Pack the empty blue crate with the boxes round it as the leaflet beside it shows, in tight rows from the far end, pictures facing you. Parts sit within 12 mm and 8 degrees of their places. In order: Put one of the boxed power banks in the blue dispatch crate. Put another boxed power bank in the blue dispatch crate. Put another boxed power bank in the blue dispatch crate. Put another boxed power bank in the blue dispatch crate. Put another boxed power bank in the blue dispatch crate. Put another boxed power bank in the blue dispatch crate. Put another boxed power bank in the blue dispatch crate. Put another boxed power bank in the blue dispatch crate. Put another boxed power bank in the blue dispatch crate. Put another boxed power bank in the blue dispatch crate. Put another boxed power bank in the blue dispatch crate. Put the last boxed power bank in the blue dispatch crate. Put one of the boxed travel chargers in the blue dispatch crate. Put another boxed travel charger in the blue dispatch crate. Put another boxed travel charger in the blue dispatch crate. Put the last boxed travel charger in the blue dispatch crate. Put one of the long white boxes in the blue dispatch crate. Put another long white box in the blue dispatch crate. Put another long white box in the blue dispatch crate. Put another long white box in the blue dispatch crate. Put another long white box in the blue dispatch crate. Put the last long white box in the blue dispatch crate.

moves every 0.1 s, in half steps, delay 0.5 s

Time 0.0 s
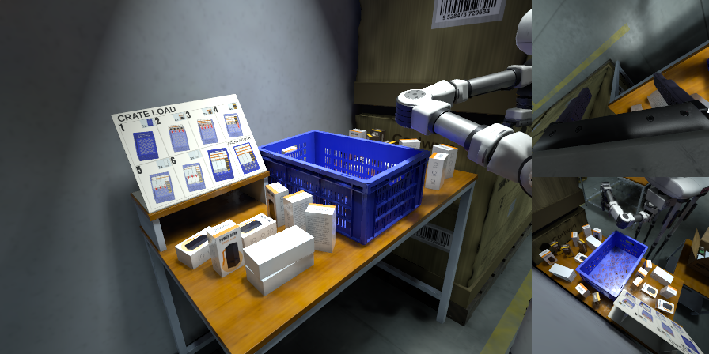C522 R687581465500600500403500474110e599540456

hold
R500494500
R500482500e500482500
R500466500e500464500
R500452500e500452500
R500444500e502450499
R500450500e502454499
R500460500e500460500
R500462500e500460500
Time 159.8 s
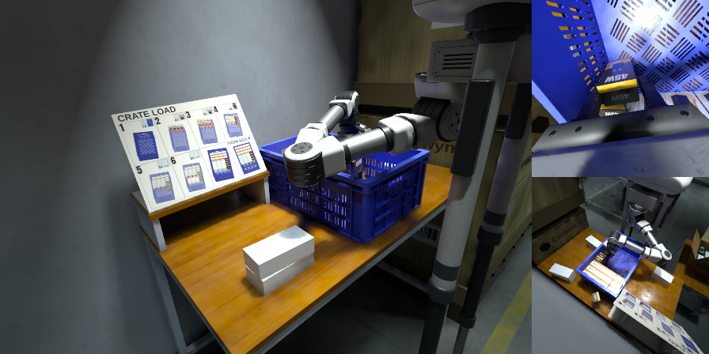C522 R569593494517597514424522439062e516558409

R497424499489500514500
R500424500485500519500e493382544
R500432500484500517500e503378537
R502456499490500512500e508418525
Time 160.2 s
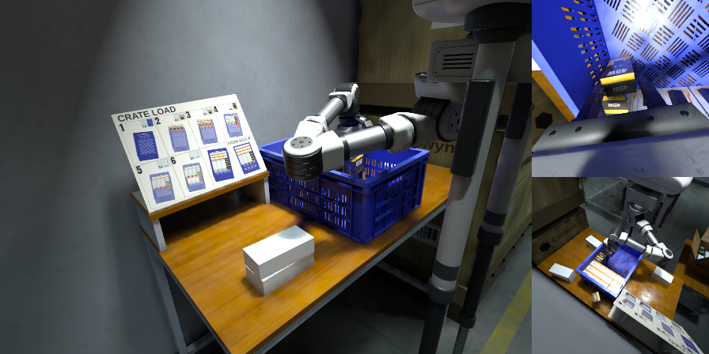C522 R568585493517597515424522439062e515553409

R500480500496500505500
hold
hold
hold
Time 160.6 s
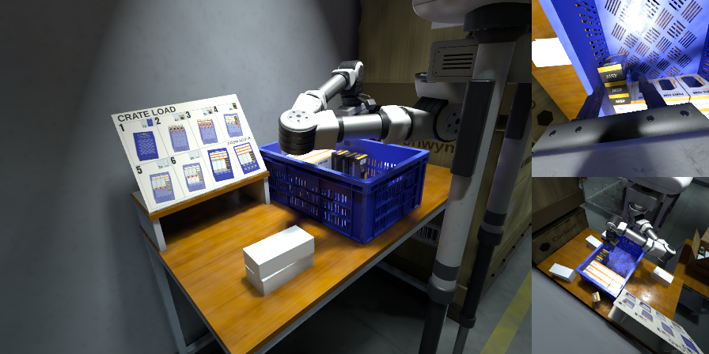C522 R568570493508599508422511438062e513536417

hold
B498495500
B496487500
B494478500
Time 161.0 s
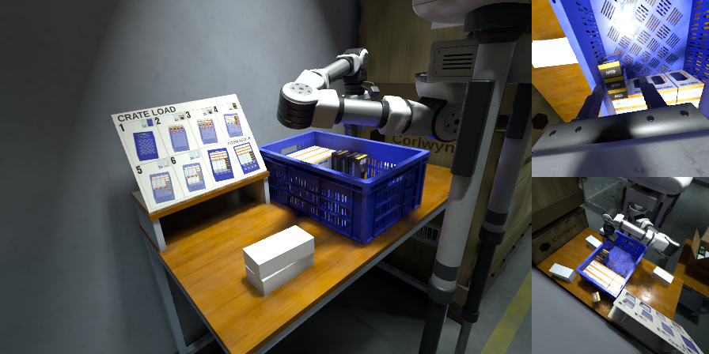C522 R568564493503600503422504438062e514525420

B493471500
B492465500
B491462500
B491462500
B491465500
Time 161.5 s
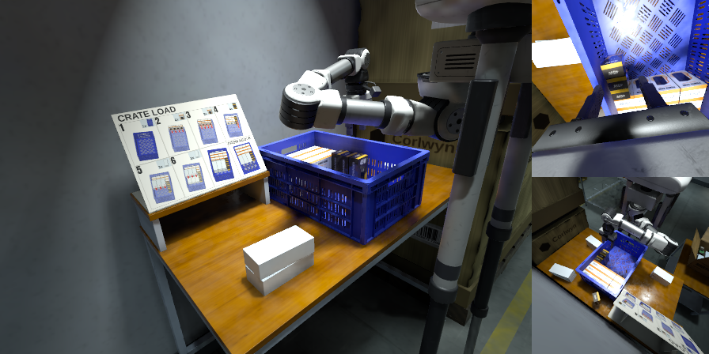C522 R569564494503600503422505438062e516525421

B492470500
B494477500
B496485500
hold
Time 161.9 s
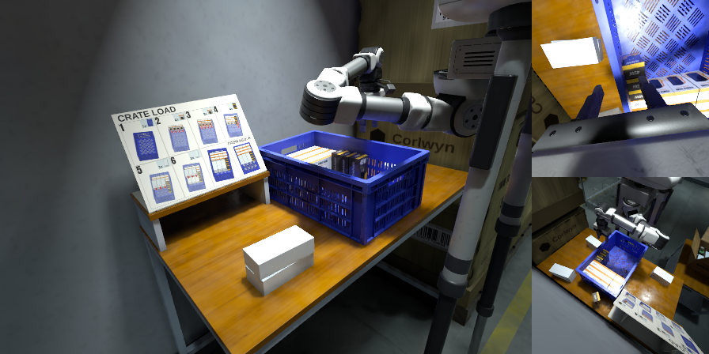C522 R584564501503600503422504438062e528525427

hold
hold
hold
hold
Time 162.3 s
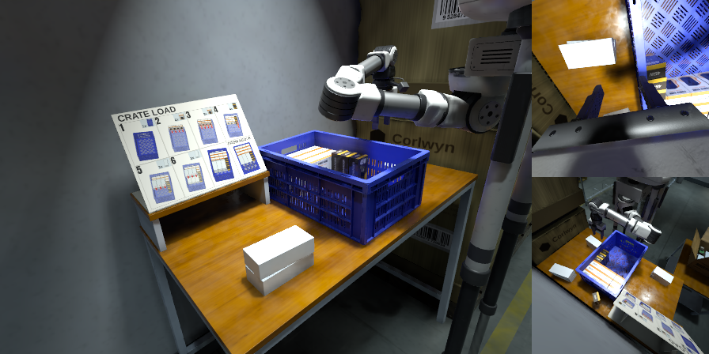C522 R596564506503600503422504438062e541525432

hold
hold
R480502506500480500500
R463502510497458499518
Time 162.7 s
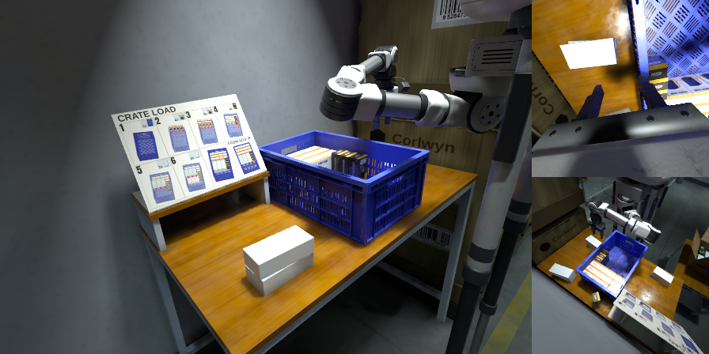C522 R596564506503600503422504438062e542525433

R453504513497444499500
R451504514497438499500
R452504516497436499500
R454502515496436500500
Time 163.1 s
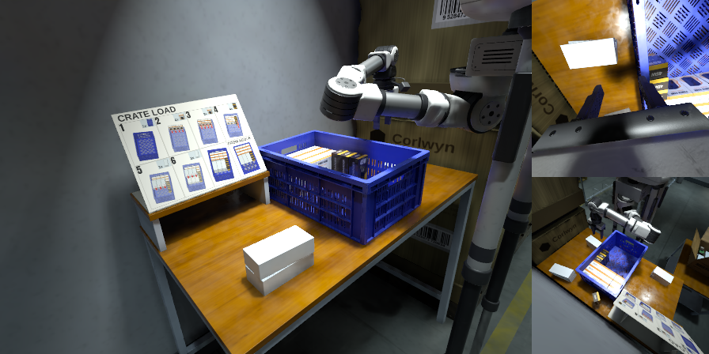C522 R596564506503600503422504438062e542525433

R455502514496436500500
R457502513497438499500
R459504512498438501500
R459504512498436501500
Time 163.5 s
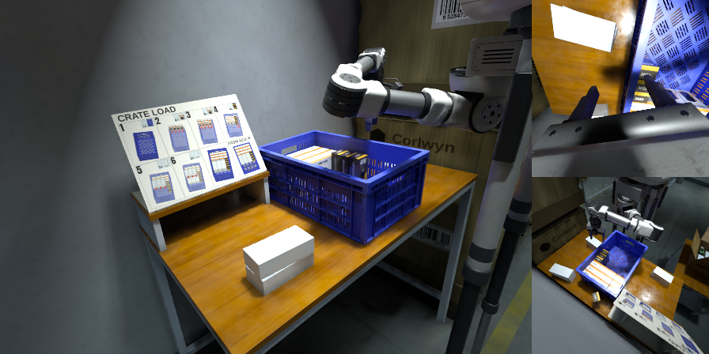C522 R586565509503600502454503411080e543523429

R461502511498436501500
R461502511496438500500
R463502512496438500500
R463504512498436501500
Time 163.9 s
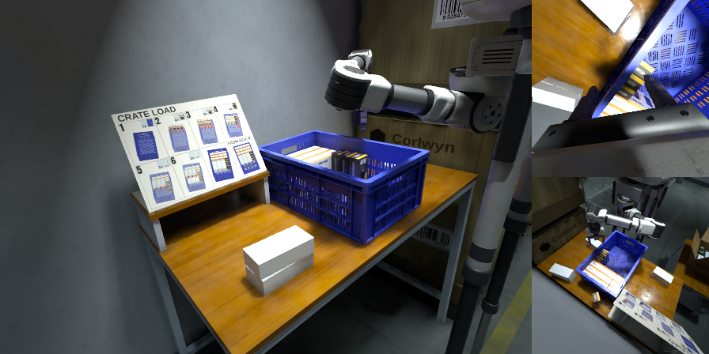C522 R578565511503600501493501400080e544518427

R463502512498436501500
R463502510496436502500
R465502511496438502500e500496509
R465504511497438504500e495510507
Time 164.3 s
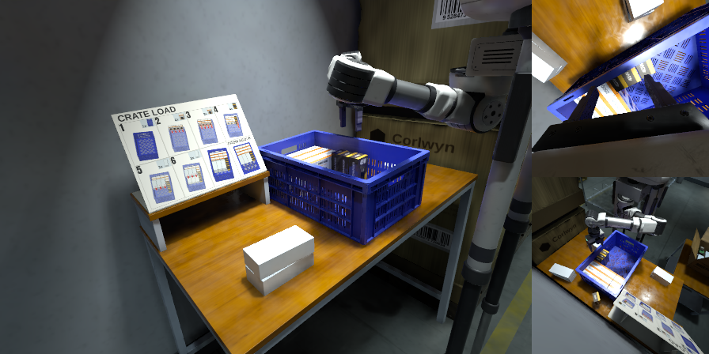C522 R568566514502600499543498410080e546514426

R465504511499438503500e496508509
R465502511496436502500
R466502508496436502500
R467502510497438504500e498502510
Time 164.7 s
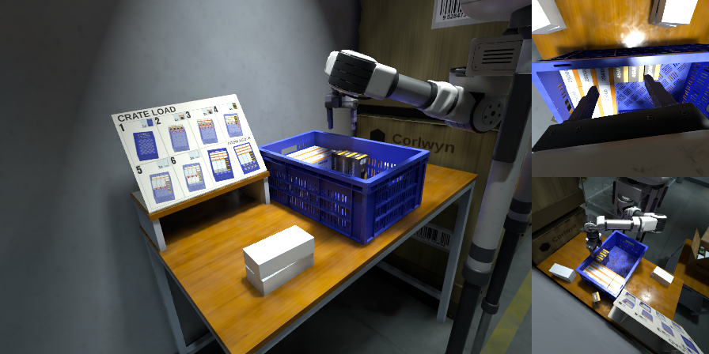C522 R561566516502600498579497438080e547510427

R465502511499438503500e492518511
R465502511499436503500e495510512
R466502508497436504500e502492513
R467502510497436504500
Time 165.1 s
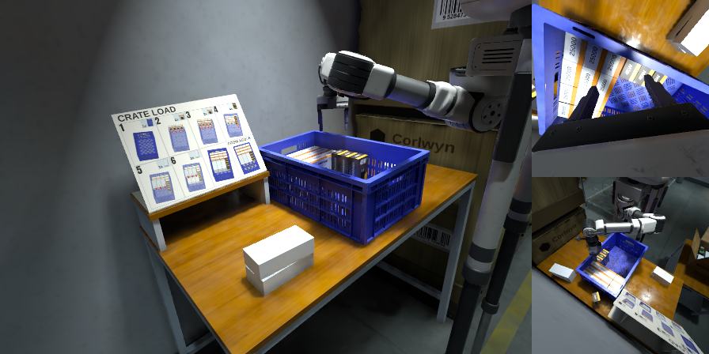C522 R555567518502600497596497474080e546510430

R467502510497438504500
R465502511497438504500
R465502511497438504500e492518515
R465502511497436504500e490522516
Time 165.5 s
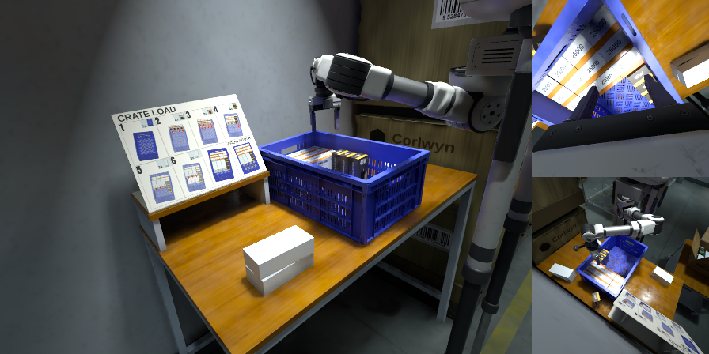C522 R547567520502600497598499519080e546511432

R464504509497436504500e497508515
R464502509498436505500
R467502510498438505500
R465502511497438504500
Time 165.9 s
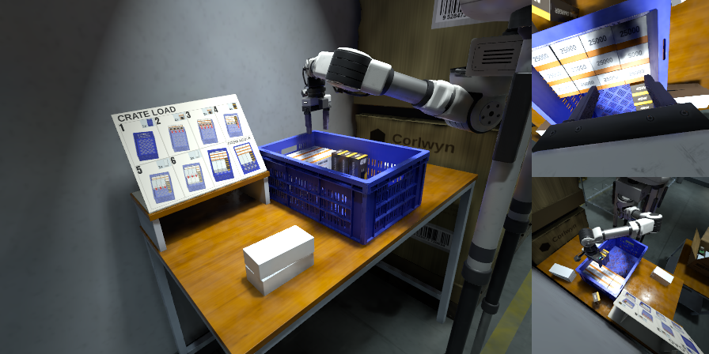C522 R539568523501600495576503565080e547508435

R465504511497436504500
R465504511498436505500
R463502510498438505500
R463502512498438505500
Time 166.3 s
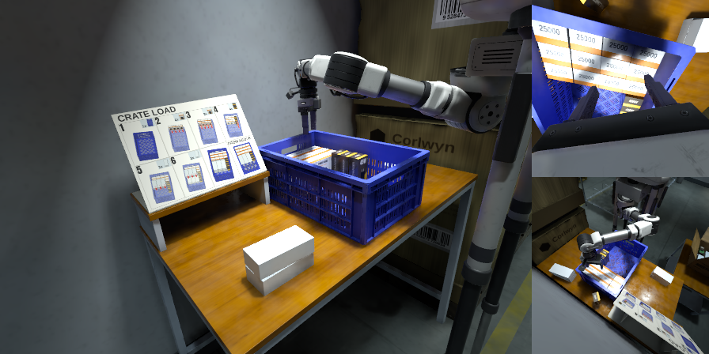C522 R532568525501600494539505592080e546510438

R463504512498436505500
R463504512498436505500
R461502511498438505500
R459504512496438506500
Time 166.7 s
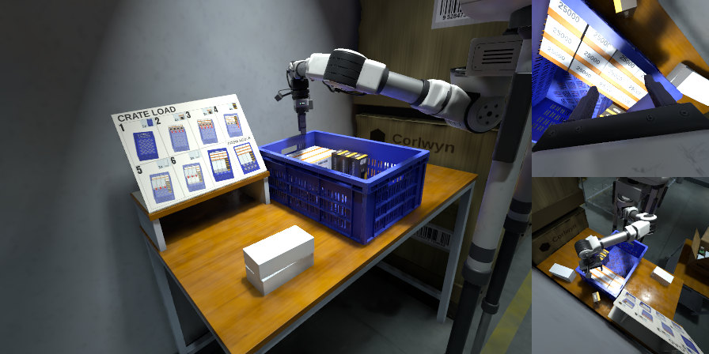C522 R525569527501600493494507600080e546509443

R457504513497438508500
R457506513499436507500
R457506513499436507500
R455508514498438505500
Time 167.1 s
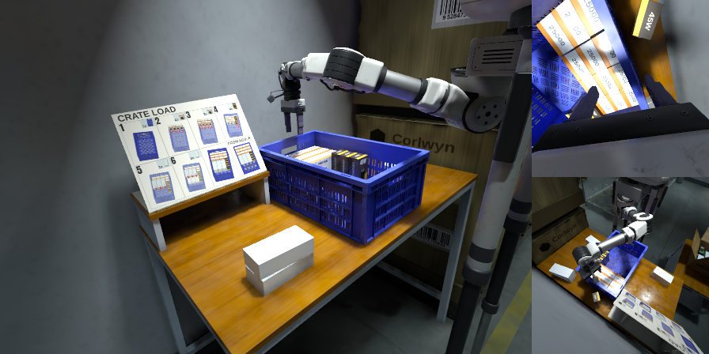C522 R517570529501600492450508586080e547508448

R454512515498438505500
R451516514497438508500
R449524515497446508500
R450534517498456505500
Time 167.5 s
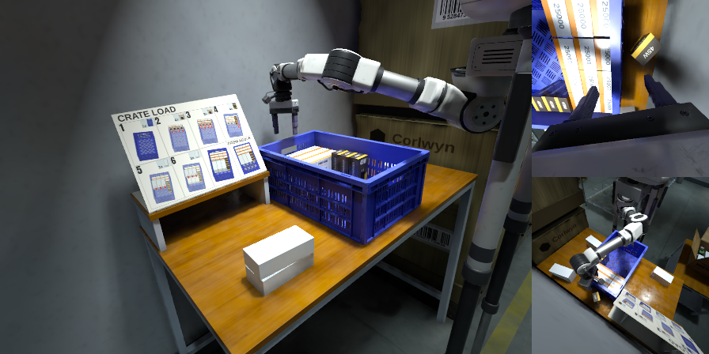C522 R508571532500600491417506555080e547509455

R464554509499474503500
R483562502
R495546498
R499520498
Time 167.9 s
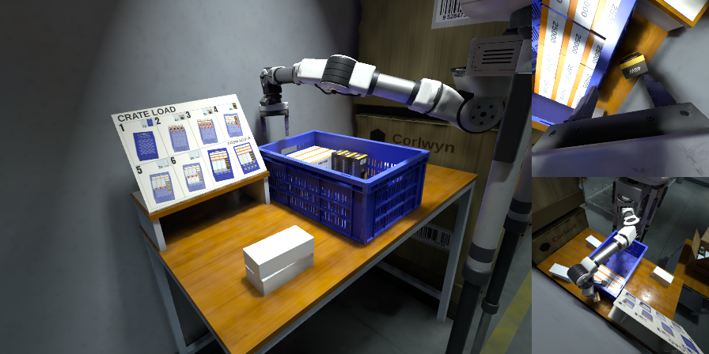C522 R500573534500599489402502519080e548513464

R500506500
hold
hold
hold
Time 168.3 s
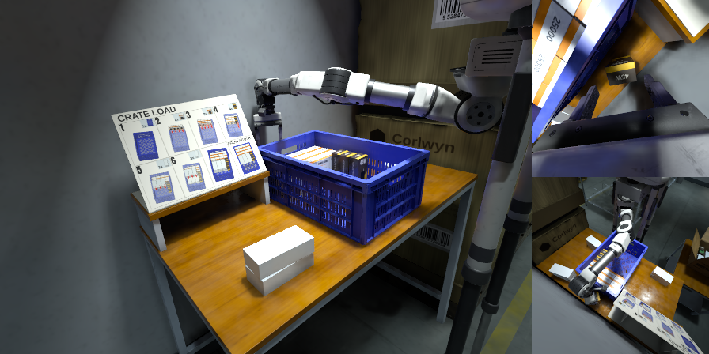C522 R492584536500599488400500498080e548521472

R498522496500502500500
R498544492500504500500
R497556490
R499550494501502502474
R500534496
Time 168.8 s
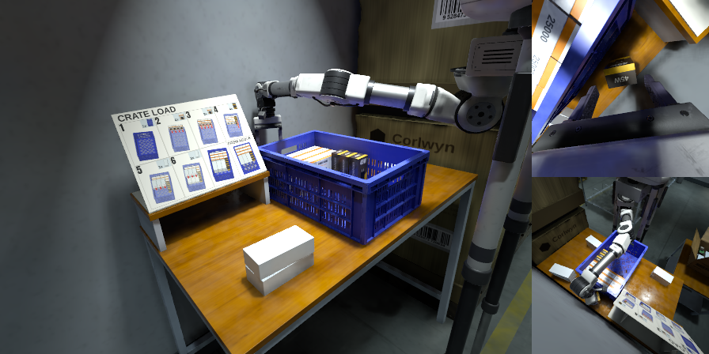C522 R492585536500599489400500498080e548522472

R499514498
R500504500
hold
hold
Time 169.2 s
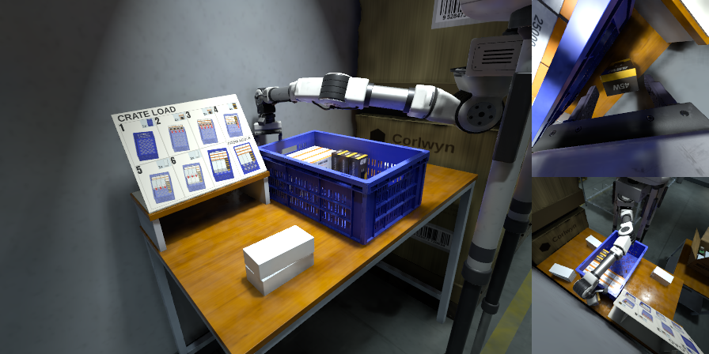C522 R492593535500599489400500500080e547525470

hold
R500502500499500498496
hold
hold
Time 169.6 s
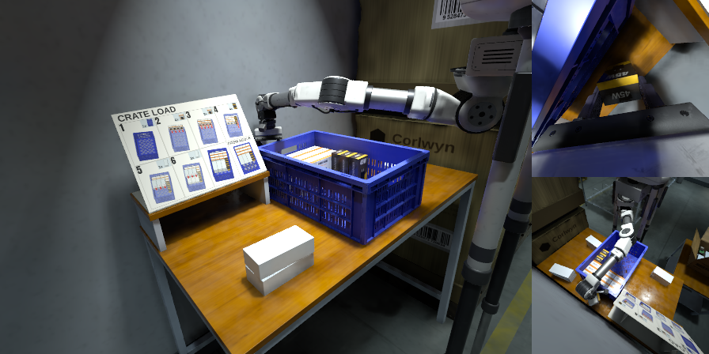C522 R492597534499599489400499500058e546527469

hold
R500472500502504499500
R500444500501510497500
R500416500500528496500
R501410502501546493500
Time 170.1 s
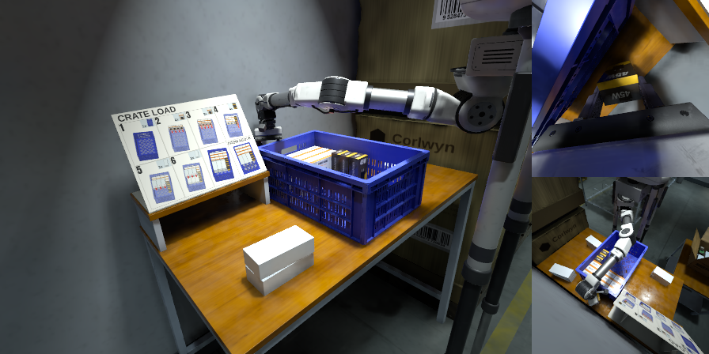C522 R492597534499599489400499500057e546527469

R500406500503558492500
R500410500503560492500
R500412500503562492500
R501416502503562492500
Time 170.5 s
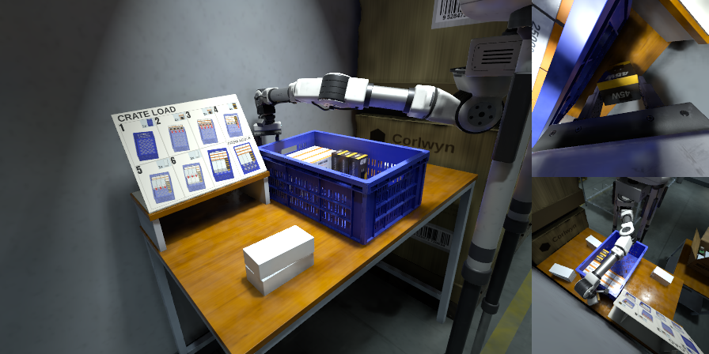C522 R492590534500599489400501506057e546524469

R501418502504564491500
R502422499505564493500
R504426498505564493500
R509428495504562494500
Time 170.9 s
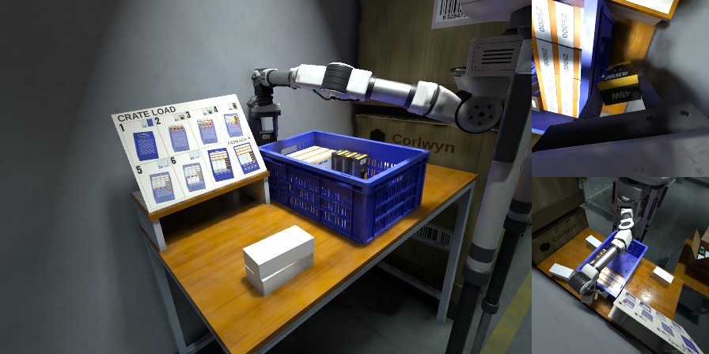C522 R492571534502599490411506545057e549518471

R520438487504562494500
R534446478505564493500
R544464468505564493500
R552478465505562493500
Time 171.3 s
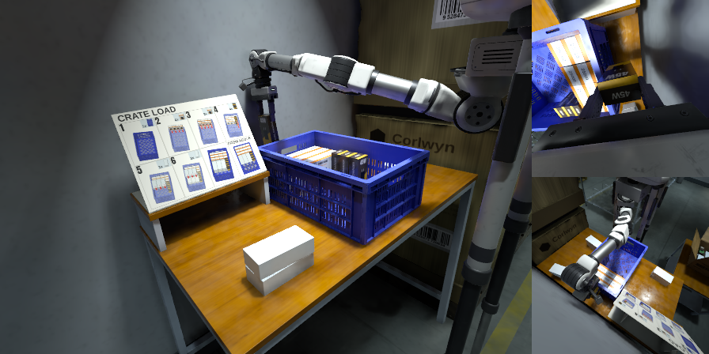C522 R492554534504600492440509580057e552513476

R556492465505562493500
R556498465507562492500
R556500465507562492500
R556500465507562492500
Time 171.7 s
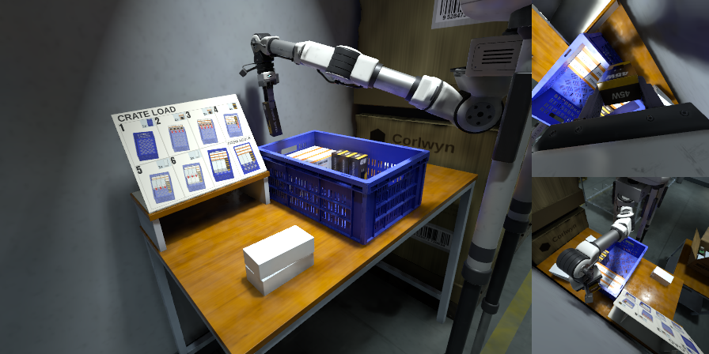C522 R497542531505600493482508598057e553507473

R556500465507564492500
R554500466508562494500
R552500466508562494500
R552500466508562494500
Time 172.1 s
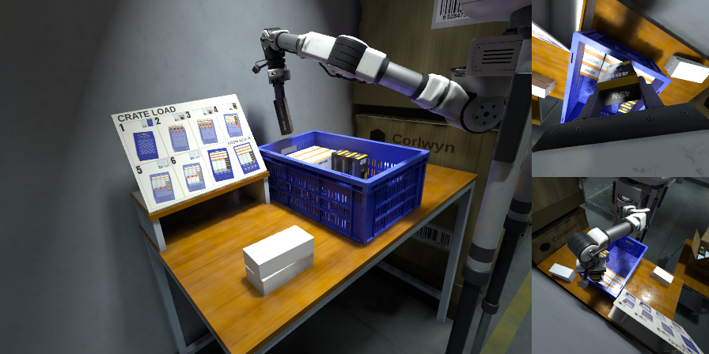C522 R508541524507600494527504596057e551501454

R552500466508562494500
R553500464508562494500
R553498464508562494500
R552498466509562495500
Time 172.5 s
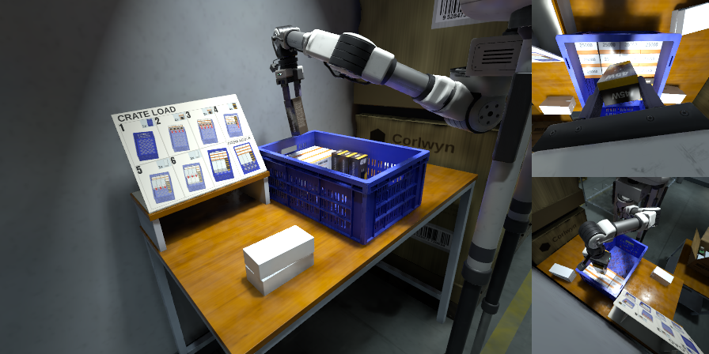C522 R520541517509600496566497575057e550501440

R552500466509562495500
R552500466509564495500
R552500466511562495500
R552498466511562495500e506514459
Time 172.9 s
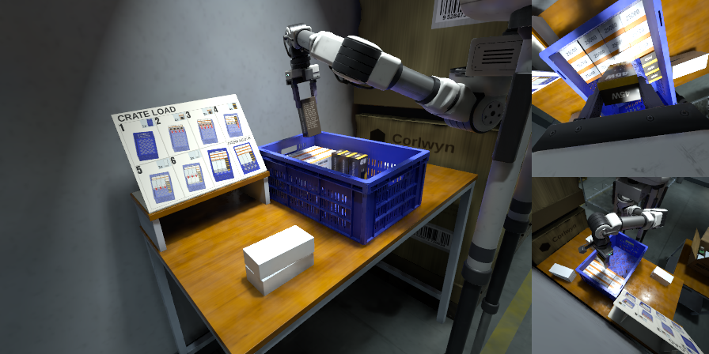C522 R531541510511599497592491538057e550503428

R552498466512562496500e512504458
R554498466510562497500e513504460
R553500464510562497500e517500458
R553500464512562496500e514506461
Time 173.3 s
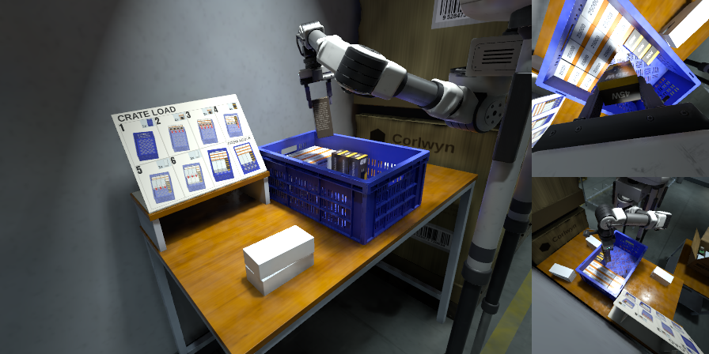C522 R540541503512599498599488498057e549508419

R556498465512562496500e514506461
R556498465512562496500e515508463
R556502465512562496500e520500460
R555508463512562496500e518510460
